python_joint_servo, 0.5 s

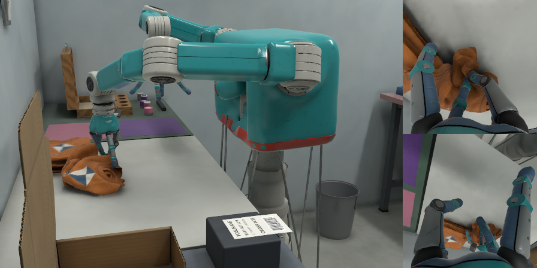R joints 95 66 -71 136 106 -86 18, 307 -186 198, 0 0 -100, 31 95 0, 40, tips 0 -27 123, 94 0 111, 0 27 123, -92 0 112. L joints 99 14 -96 64 -75 71 -98, 495 -26 59, 1 0 -100, -97 -26 -1, 0, tips 0 6 126, 76 0 121, 0 -5 127, -75 0 122. Torso joints 386. Base. Camera 522 1218 484, -23 -93 -28, -97 24 0
right.servo_j([1.653, 1.151, -1.235, 2.375, 1.854, -1.499, 0.319])
right.gripper.move(0.040)
right.move_thumb(0.000, -0.027, 0.123)
right.move_index(0.094, 0.000, 0.111)
right.move_middle(0.000, 0.027, 0.123)
right.move_ring(-0.092, 0.000, 0.112)
left.servo_j([1.726, 0.238, -1.677, 1.123, -1.315, 1.236, -1.713])
left.gripper.move(0.000)
left.move_thumb(0.000, 0.006, 0.126)
left.move_index(0.076, 0.000, 0.121)
left.move_middle(0.000, -0.005, 0.127)
left.move_ring(-0.075, 0.000, 0.122)
torso.move(0.386)
base.move(0.000, 0.000, 0.000)

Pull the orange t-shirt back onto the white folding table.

right.gripper.move(0.039)
right.move_thumb(0.000, -0.026, 0.123)
right.move_index(0.097, 0.000, 0.108)
right.move_middle(0.000, 0.026, 0.124)
right.move_ring(-0.096, 0.000, 0.108)
left.servo_j([1.777, 0.298, -1.648, 1.191, -1.285, 1.277, -1.663])
left.move_thumb(0.000, -0.028, 0.098)
left.move_index(0.075, 0.000, 0.122)
left.move_middle(0.000, 0.043, 0.083)
